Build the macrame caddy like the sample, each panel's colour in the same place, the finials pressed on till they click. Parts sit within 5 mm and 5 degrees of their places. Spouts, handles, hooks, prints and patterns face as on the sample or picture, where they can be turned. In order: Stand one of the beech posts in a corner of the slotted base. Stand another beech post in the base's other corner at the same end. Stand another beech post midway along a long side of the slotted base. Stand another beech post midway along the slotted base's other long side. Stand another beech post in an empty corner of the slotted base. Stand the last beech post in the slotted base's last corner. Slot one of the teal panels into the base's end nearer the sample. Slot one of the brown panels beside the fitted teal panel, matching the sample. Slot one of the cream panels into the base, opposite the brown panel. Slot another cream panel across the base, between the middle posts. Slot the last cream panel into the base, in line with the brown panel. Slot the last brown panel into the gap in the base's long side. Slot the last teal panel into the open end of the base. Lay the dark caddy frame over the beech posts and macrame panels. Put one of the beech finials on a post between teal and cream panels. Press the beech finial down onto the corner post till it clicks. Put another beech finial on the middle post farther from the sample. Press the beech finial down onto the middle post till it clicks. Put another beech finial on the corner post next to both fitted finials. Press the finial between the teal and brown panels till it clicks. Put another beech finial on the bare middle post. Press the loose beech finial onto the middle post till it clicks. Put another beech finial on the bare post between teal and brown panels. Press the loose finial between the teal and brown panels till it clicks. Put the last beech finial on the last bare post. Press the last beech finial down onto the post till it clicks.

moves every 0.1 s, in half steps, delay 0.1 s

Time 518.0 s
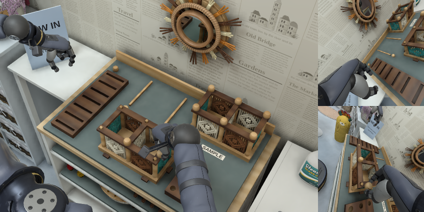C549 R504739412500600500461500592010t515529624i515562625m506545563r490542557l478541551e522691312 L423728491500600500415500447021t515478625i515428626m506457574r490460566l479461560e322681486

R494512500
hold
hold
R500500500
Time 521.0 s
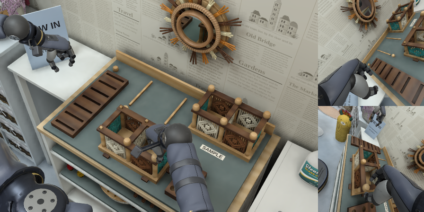C549 R501740412501600499461502592022t515521624i515572626m506543574r490540566l478540559e523691313 L423728491500600500415500447021t515478625i515428626m506457574r490460566l479461560e322681486

R488502530502500501500
R494510519
R496516507
R500518500
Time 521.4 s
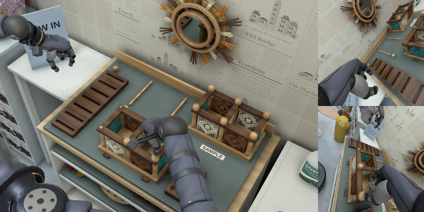C549 R498740418501600500461501592022t515521624i515572626m506543574r490540566l479539560e524692319 L423728492500600500415500447021t515478625i515428626m506457574r490460566l479461560e322681486

R501522498
R503528499
R504534499499500502500
R504540499
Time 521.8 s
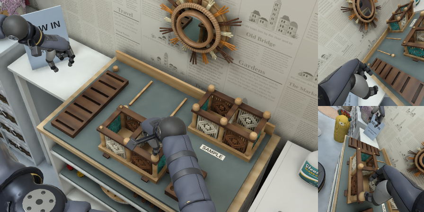C549 R498741419501600500461500592021t514522624i515572626m506543574r490540566l479539560e524693320 L423728491500600500415500447021t515478625i515428626m506457574r490460566l479461560e322681486

R503544497
R503546497
R503548497
R505550497
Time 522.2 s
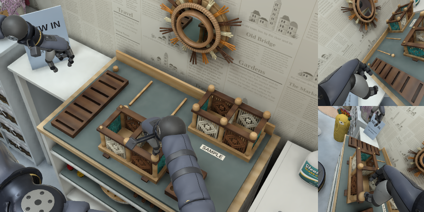C549 R498741419502600499461502592022t515521623i515572626m506543574r490540566l479539560e524693321 L422728491500600500415500447021t515478625i515428626m506457574r490460566l479461560e322681486

Rt501500502
hold
hold
R504536495
R502520494
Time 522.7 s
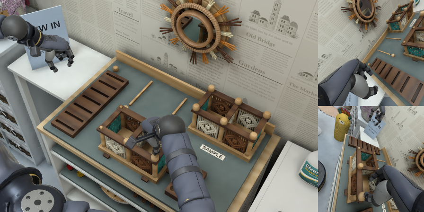C549 R498741419503600498461502592022t515521624i515572626m506543574r490540566l479539560e524693321 L422728491500600500415500447021t515478625i515428626m506457574r490460566l479461560e322681486

R501506496t500500502e497498482
R501492498e498492485
R501482503t499500501e500490494
R504474514504496501500
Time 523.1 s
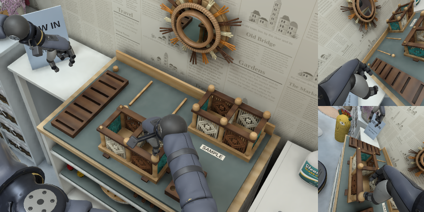C549 R498740419501600498461502592022t516521626i515572626m506543574r490540566l479539560e524692320 L423728491500600500415500447021t515478625i515428626m506457574r490460566l479461560e322682485

R518476541502490501500t500500499
R532482571502484501500
R543494591500480500500
R547508599500478500500
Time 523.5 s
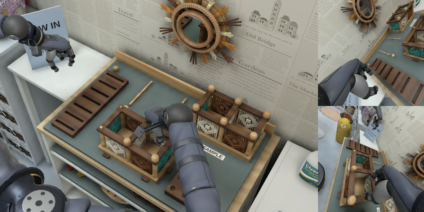C549 R502736427500600500455500589021t515522625i515572626m506543574r490540566l479539560e525691328 L423728491500600500415500447021t515478625i515428626m506457574r490460566l479461560e322682486

R543532591500478500500
R538556579500482500500e488526593
R528582557503488499500e485534567
R518600537503492499500e484544543
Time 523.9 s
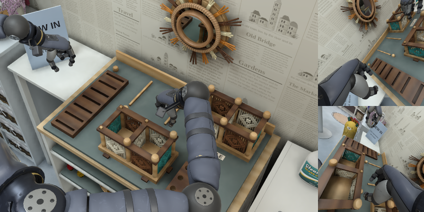C549 R509740444500600499443501582021t515521625i515572626m506543574r490540566l479539560e524696350 L423728491500600500415500447021t515478625i515428626m506457574r490460566l479461560e322682486

R511604518501496498500e485548529
R506594508501498498500e486544519
R502570501
R500544500
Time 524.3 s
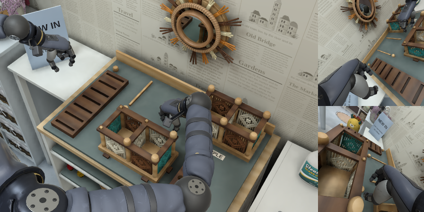C549 R513760452500600499438500579021t515521625i515572626m506543574r490540566l479539560e521705357 L423728491500600500415500447021t515478625i515428626m506457574r490460566l479461560e322681486

R500518500
R500506500
hold
hold
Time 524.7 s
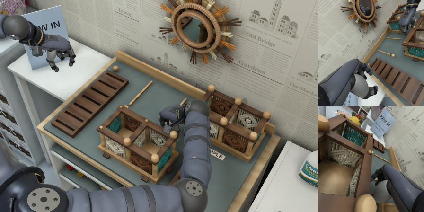C549 R513768452500600500438500579021t515521625i515572626m506543574r490540566l479539560e520708358 L423728491500600500415500447021t515478625i515428626m506457574r490460566l479461560e322681486

hold
R501508498
R501516498
R501524498
R500526500t500505500i500495500
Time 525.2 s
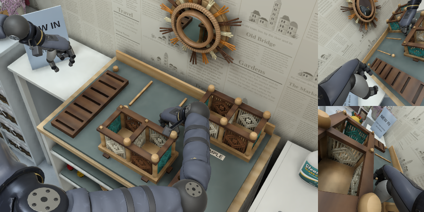C549 R513770452500600500438500579021t515521625i515572626m506543574r490540566l479539560e519709358 L423728491500600500415500447021t515478625i515428626m506457574r490460566l479461560e322682486

R498522499t500506500i500494500
R498514499t500506500i500494500
Rt500506500i500493500
Rt500505500i500493500
